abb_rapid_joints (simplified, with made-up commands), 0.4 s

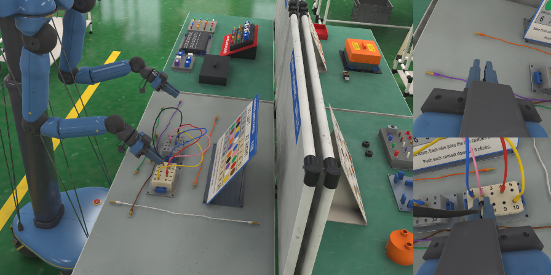R joints 1 -17 121 1 -54 -1, 495 -221 87, 76 0 -64, 0 -100 0, 8. L joints 8 -21 128 8 -53 -10, 481 249 128, 82 0 -58, 0 -100 0, 12. Torso joints 686. Base. Camera 776 -1648 1189, -6 83 -56, 99 11 6
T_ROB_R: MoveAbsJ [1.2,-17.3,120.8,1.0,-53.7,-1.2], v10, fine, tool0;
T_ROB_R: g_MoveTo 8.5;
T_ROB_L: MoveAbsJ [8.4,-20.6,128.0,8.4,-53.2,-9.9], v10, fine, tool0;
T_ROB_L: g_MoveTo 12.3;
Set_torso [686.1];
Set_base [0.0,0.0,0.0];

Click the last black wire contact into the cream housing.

T_ROB_R: MoveAbsJ [2.0,-20.8,130.8,2.2,-61.7,-4.7], v150, fine, tool0;
T_ROB_R: g_MoveTo 0.0;
T_ROB_L: MoveAbsJ [8.4,-20.7,128.0,8.4,-53.1,-9.9], v10, fine, tool0;
